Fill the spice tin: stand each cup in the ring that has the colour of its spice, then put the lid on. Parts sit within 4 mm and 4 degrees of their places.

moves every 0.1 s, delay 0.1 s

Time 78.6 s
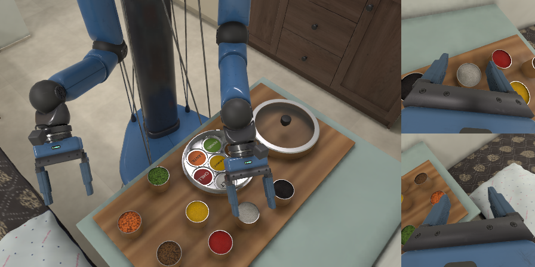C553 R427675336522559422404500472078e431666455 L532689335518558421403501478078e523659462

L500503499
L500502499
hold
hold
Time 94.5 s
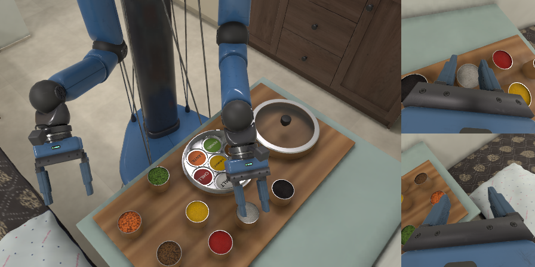C553 R427675336522559422404500472078e431666455 L532688335518558421403500478045e523659461

L498478507
L498489508
L498501506
L499504503
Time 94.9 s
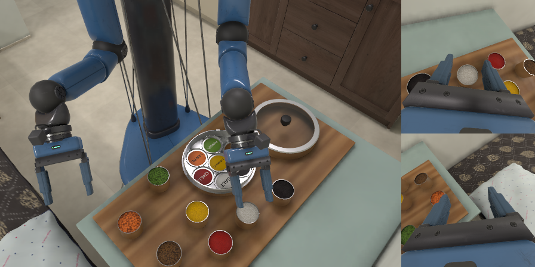C553 R427675336522559422404500472078e431666455 L531682337518558421403500478067e523659463

hold
hold
hold
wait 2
L501506498
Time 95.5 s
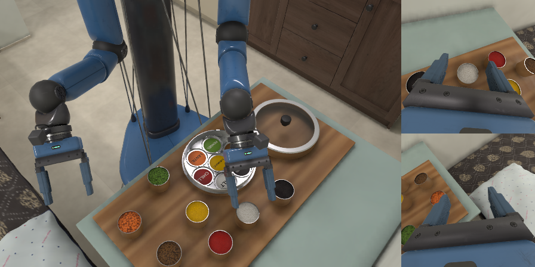C553 R427675336522559422404500472078e431666455 L531682338518558421403500478078e523660463

L502513495
L502515494
L501512494
L501509496
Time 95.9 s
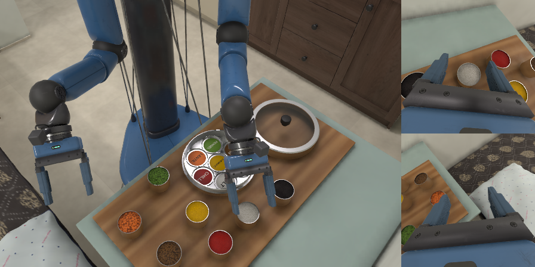C553 R427675336522559422404500472078e431666455 L532687336518558421403500478078e523659462

L500506498500500500467
L500503499
L500502499
hold
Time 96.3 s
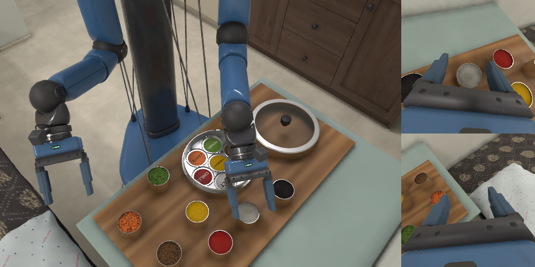C553 R427675336522559422404500472078e431666455 L532690334518558421403500478078e523659461

hold
hold
hold
hold
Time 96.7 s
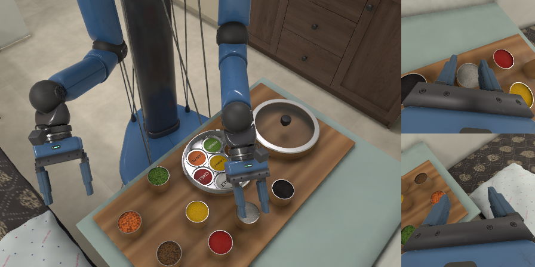C553 R427675336522559422404500472078e431666455 L532690334518558421403500478045e523659461

hold
L500492501
L500484501500500500533
L499478504
L498478507
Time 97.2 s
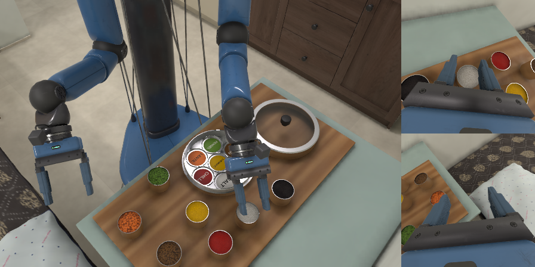C553 R427675336522559422404500472078e431666455 L532686335518558421403500478045e523659461

L498489508
L499501506
L499504503
hold
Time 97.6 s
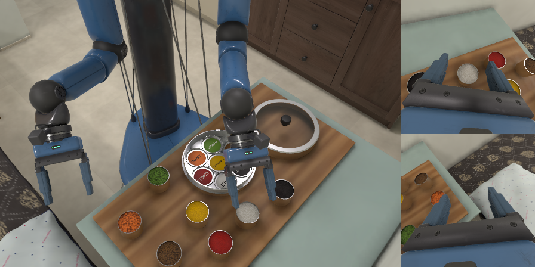C553 R427675336522559422404500472078e431666455 L531682338518558421403500478078e523660463

hold
hold
L501506498
L502513495
L502515494
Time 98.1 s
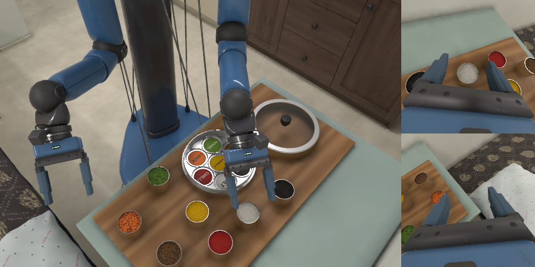C553 R427675336522559422404500472078e431666455 L531683337518558421403500478078e523660463

L501513494
L501509496
L501506498500500500467
L500503499
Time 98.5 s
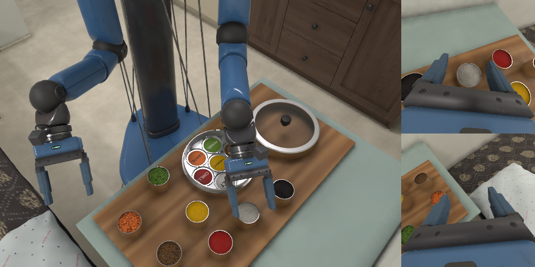C553 R427675336522559422404500472078e431666455 L532689335518558421403500478078e523659461

L500502499
hold
hold
hold
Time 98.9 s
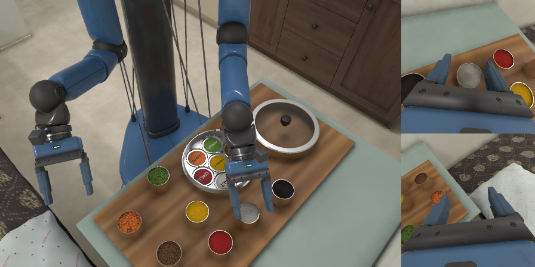C553 R427675336522559422404500472078e431666455 L532690334518558421403500478061e523659461

hold
hold
hold
L500492500
L500484501500500500533
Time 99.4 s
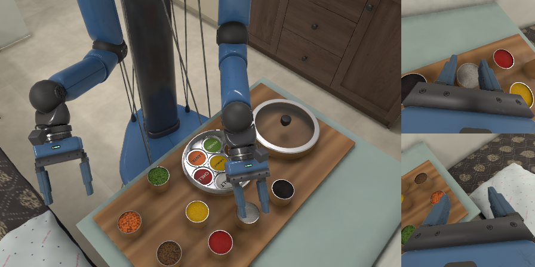C553 R427675336522559422404500472078e431666455 L532690334518558421403500478045e523659461

L499478504
L498478507
L498489508
L498501507
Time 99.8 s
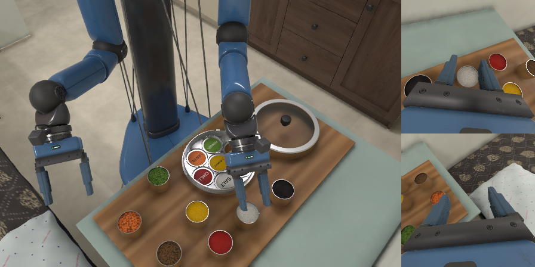C553 R427675336522559422404500472078e431666455 L531682336518558421403500478046e523659462

L499504503
hold
hold
hold
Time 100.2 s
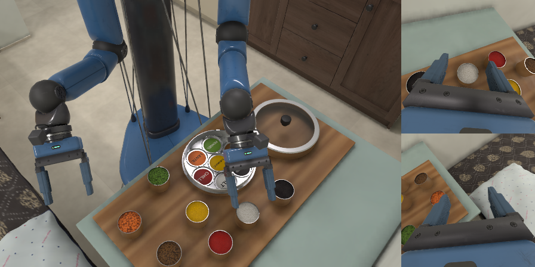C553 R427675336522559422404500472078e431666455 L531682338518558421403500478078e523660463

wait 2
L501506498
L502513495
L502514494
L501512494
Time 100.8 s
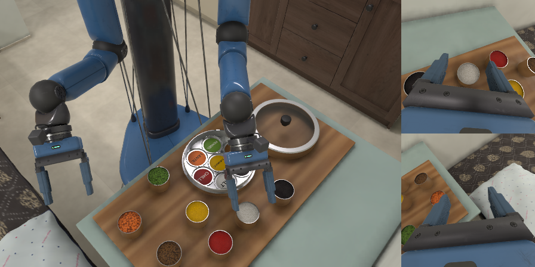C553 R427675336522559422404500472078e431666455 L531685337518558421403500478078e523659463

L500509496
L500506498500500500467
L500504499
hold
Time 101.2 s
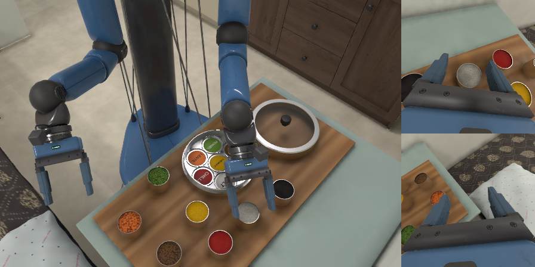C553 R427675336522559422404500472078e431666455 L532689335518558421403500478078e523659461

hold
L500500500
hold
hold
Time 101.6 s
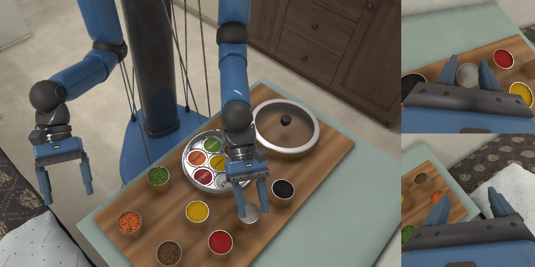C553 R427675336522559422404500472078e431666455 L532690334518558421403500478045e523659461

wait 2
L500492500
L500484501500500500533
L499478504
L498478507
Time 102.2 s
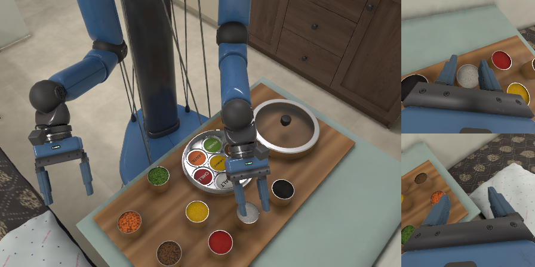C553 R427675336522559422404500472078e431666455 L532687334518558421403500478045e523659461

L498489508
L499501507
L500504503
hold
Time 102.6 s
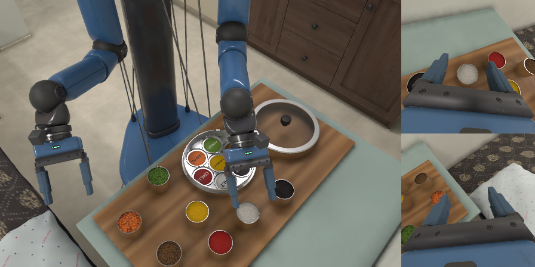C553 R427675336522559422404500472078e431666455 L531682338518558421403500478078e523660463

hold
hold
L500506498
L501513495
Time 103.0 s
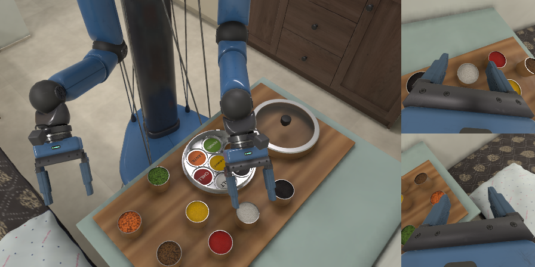C553 R427675336522559422404500472078e431666455 L531683337518558421403500478078e523660463

L501515494
L501512494
L501509496
L501506498500500500467
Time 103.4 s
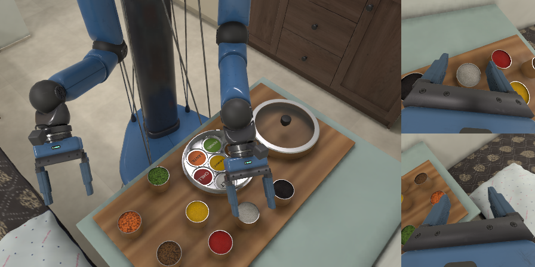C553 R427675336522559422404500472078e431666455 L532689335519558421403500478078e523659462

L500503499
L500502499
hold
hold
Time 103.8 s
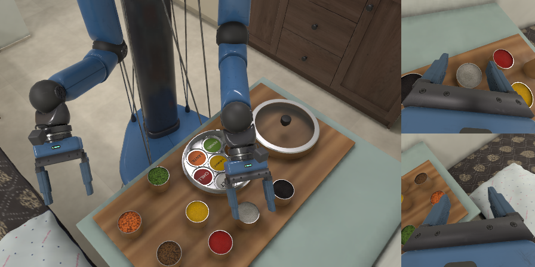C553 R427675336522559422404500472078e431666455 L532690334518558421403500478073e523659461

hold
hold
hold
hold
L500492501
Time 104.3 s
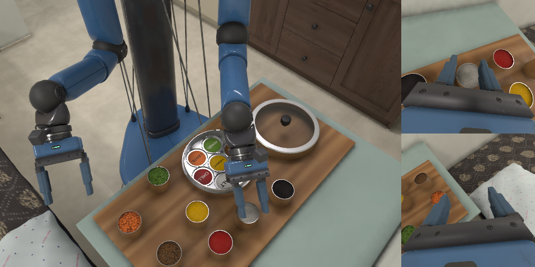C553 R427675336522559422404500472078e431666455 L532690334518558421403500478045e523658461

L500484501500500500533
L499478504
L498478507
L498489508
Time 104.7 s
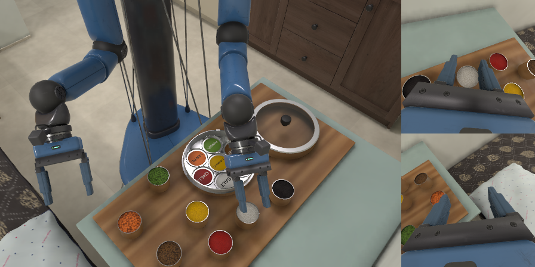C553 R427675336522559422404500472078e431666455 L531683336518558421403500478052e523659461

L499501506
L500504503
L500502501
hold
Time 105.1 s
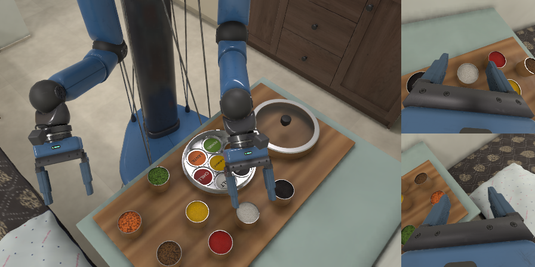C553 R427675336522559422404500472078e431666455 L531682338518558421403500478078e523660463

hold
L501506497
L501512495
L502514494
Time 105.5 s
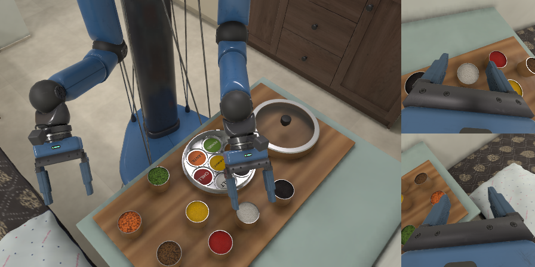C553 R427675336522559422404500472078e431666455 L531684337519558421403501478078e523659463

L501512494
L501509496
L500506498500500501467
L500504499
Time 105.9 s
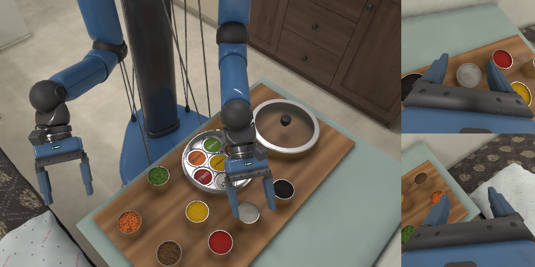C553 R427675336522559422404500472078e431666455 L532689335518558421403500478078e523659461

L500502499
hold
L500500500
hold
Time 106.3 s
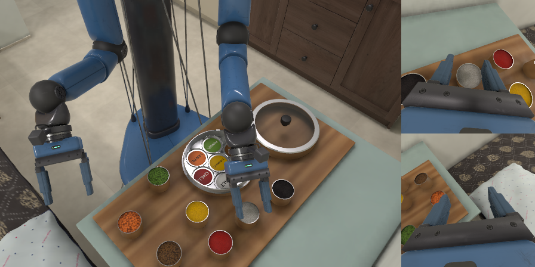C553 R427675336522559422404500472078e431666455 L532690334518558421403500478051e523658461

hold
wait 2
L500492500
L500484501500500500533
L499478504
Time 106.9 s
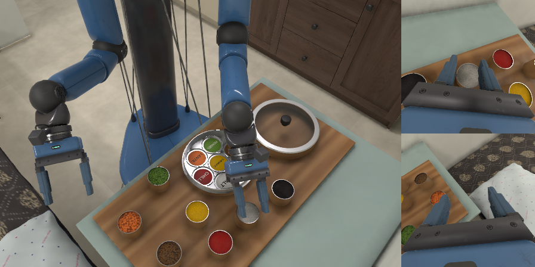C553 R427675336522559422404500472078e431666455 L532689334518558421403500478045e523659461

L499478508
L498489508
L498501506
L499504503
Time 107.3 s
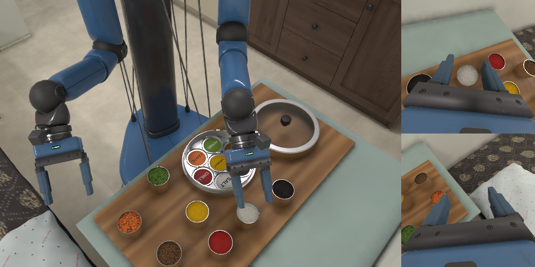C553 R427675336522559422404500472078e431666455 L531681337518558421403500478064e523659463

hold
hold
hold
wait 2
L501506497
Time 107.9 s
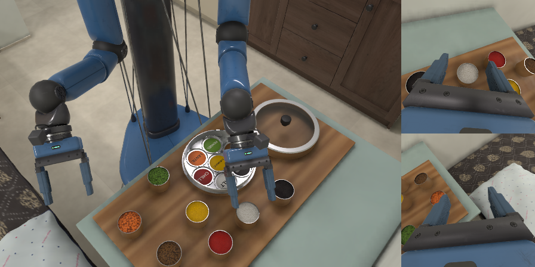C553 R427675336522559422404500472078e431666455 L531682338518558421403500478078e523660463

L502513495
L502514494
L501512494
L501509496
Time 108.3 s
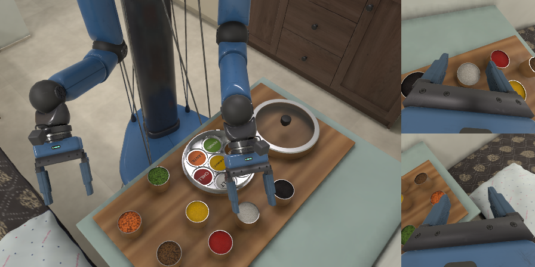C553 R427675336522559422404500472078e431666455 L532687336518558421403500478078e523659462

L501507498500500500467
L500503499
L500502499
hold
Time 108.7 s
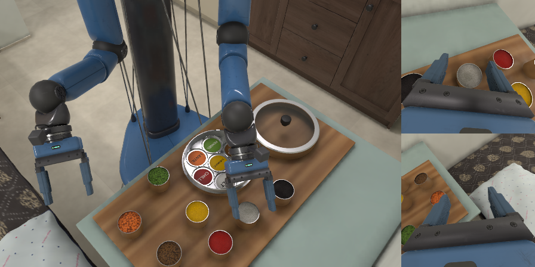C553 R427675336522559422404500472078e431666455 L532690334518558421403500478078e523659461

hold
hold
hold
hold
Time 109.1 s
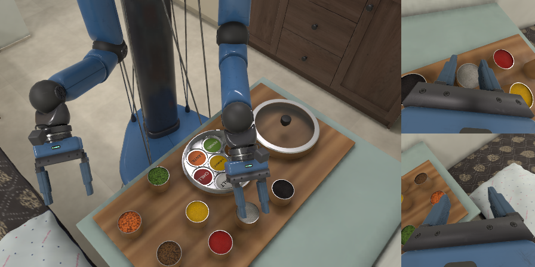C553 R427675336522559422404500472078e431666455 L532690334518558421403500478045e523658461

hold
L500492501
L499484501500500500533
L499478504
L498478507
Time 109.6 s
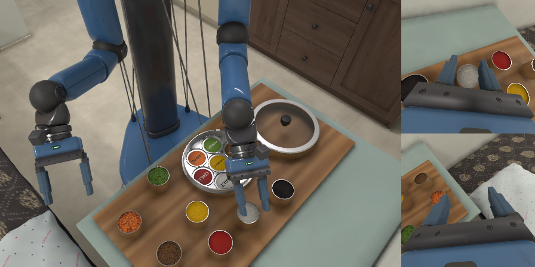C553 R427675336522559422404500472078e431666455 L532687334518558421403500478045e523659461

L498489508
L499501506
L500504503
L500502501
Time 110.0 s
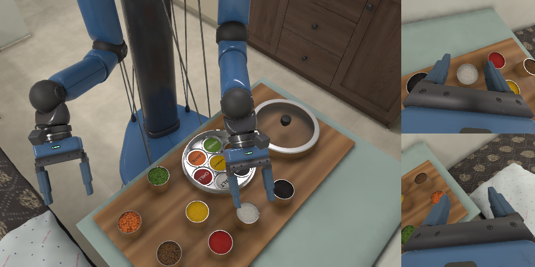C553 R427675336522559422404500472078e431666455 L531682337518558421403500478077e523659463

hold
hold
hold
hold
L501506497
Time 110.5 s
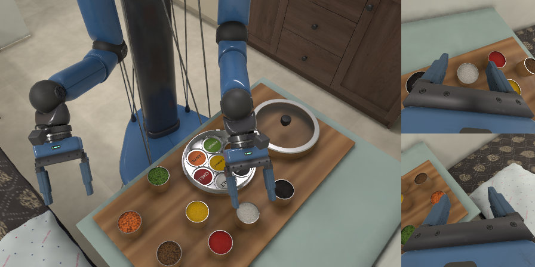C553 R427675336522559422404500472078e431666455 L531682338518558421403500478078e523660463

L501512495
L501514494
L501512494
L501509496
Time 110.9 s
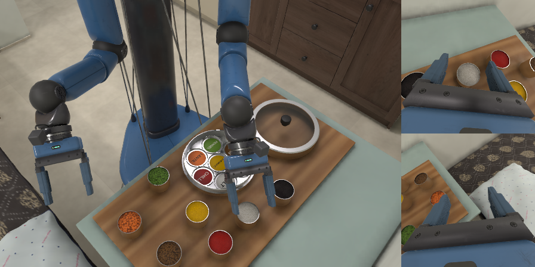C553 R427675336522559422404500472078e431666455 L531687335518558421403500478078e523659462

L501506498500500500467
L500504499
hold
L500501500
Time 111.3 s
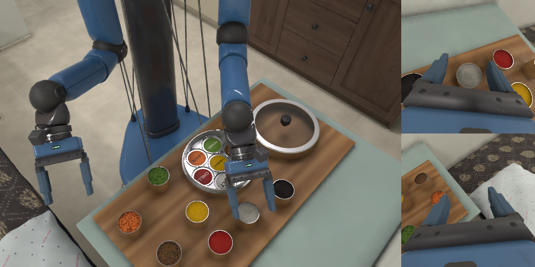C553 R427675336522559422404500472078e431666455 L532690334518558421403500478078e523659461

L500500500
hold
hold
hold
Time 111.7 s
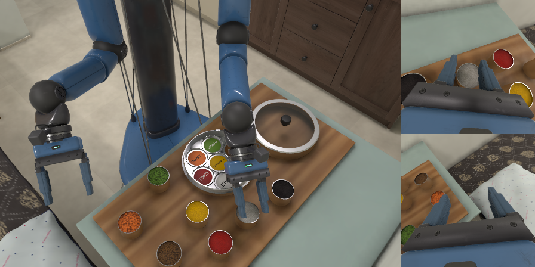C553 R427675336522559422404500472078e431666455 L532690334518558421403500478045e523659461

hold
L500492500
L500484501500500500533
L499478504
L498478507
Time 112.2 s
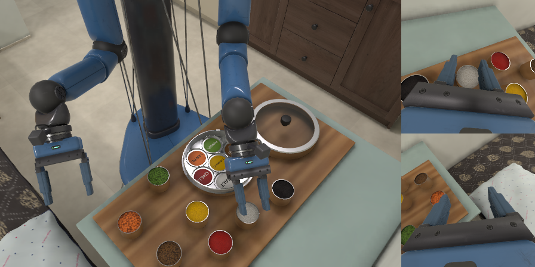C553 R427675336522559422404500472078e431666455 L532686335518558421403500478045e523659461

L498489508
L499502507
hold
hold
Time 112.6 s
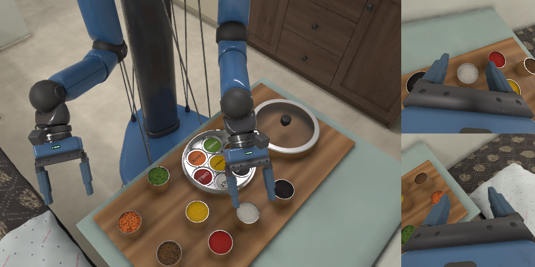C553 R427675336522559422404500472078e431666455 L531682338518558421403500478078e523660463

hold
L500500500
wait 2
L501506498
L501513495
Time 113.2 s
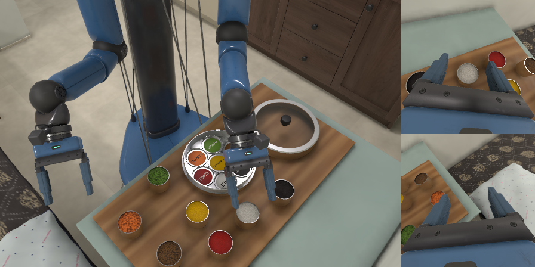C553 R427675336522559422404500472078e431666455 L531683338518558420403500478078e523660463

L501514494
L501512494
L501509496
L501506498500500500467
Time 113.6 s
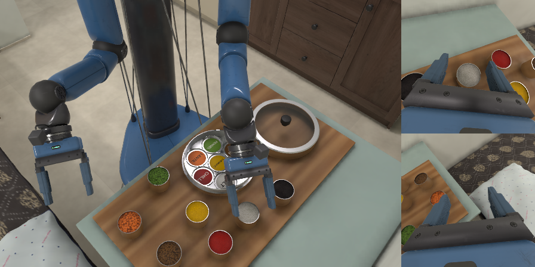C553 R427675336522559422404500472078e431666455 L532688335518558421403500478078e523659462

L500504499
hold
L500501500
hold
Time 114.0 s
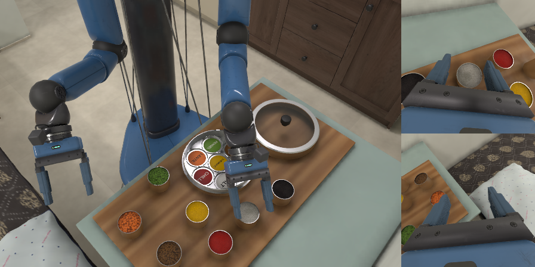C553 R427675336522559422404500472078e431666455 L532690334518558421403500478068e523659461

hold
hold
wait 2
L500492500
L500484501500500500533
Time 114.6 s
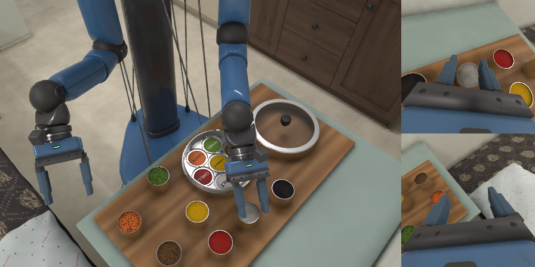C553 R427675336522559422404500472078e431666455 L532690334518558421403500478045e523659461

L499478504
L498478507
L498489508
L499501506
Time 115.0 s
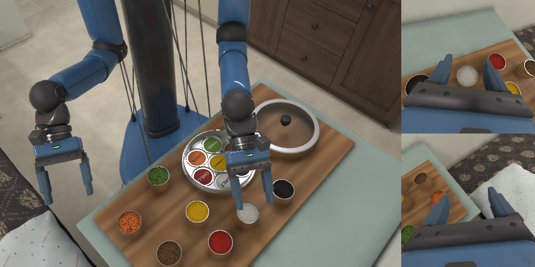C553 R427675336522559422404500472078e431666455 L531681336518558421403500478070e523659462

L500504503
hold
hold
hold
L500506498
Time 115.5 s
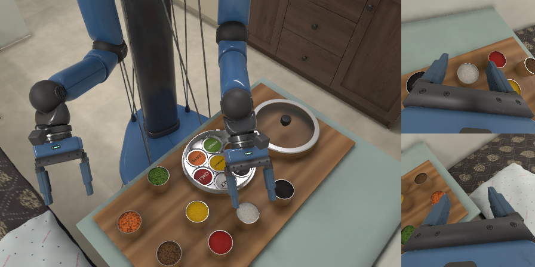C553 R427675336522559422404500472078e431666455 L531682338518558421403500478078e523660463

L501512495
L501514494
L501513494
L501509496
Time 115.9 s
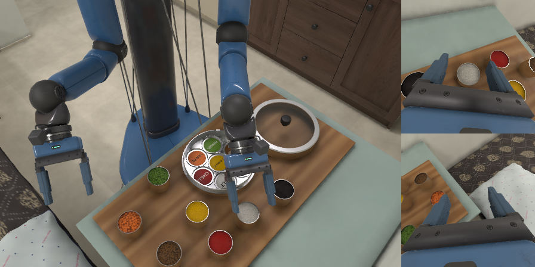C553 R427675336522559422404500472078e431666455 L531687336518558421403500478078e523659462

L501506498500500500467
L500503499
L500502499
hold
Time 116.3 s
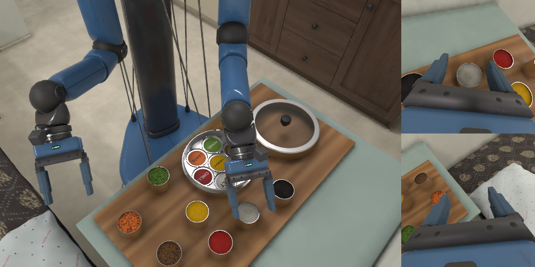C553 R427675336522559422404500472078e431666455 L532690335518558421403500478078e523659461

hold
hold
hold
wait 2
L500492500
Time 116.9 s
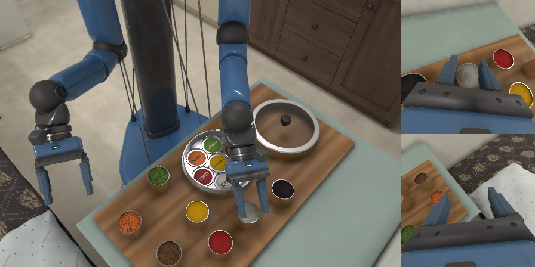C553 R427675336522559422404500472078e431666455 L532690334518558421403500478045e523659461

L499484501500500500533
L499478504
L499478508
L499489508
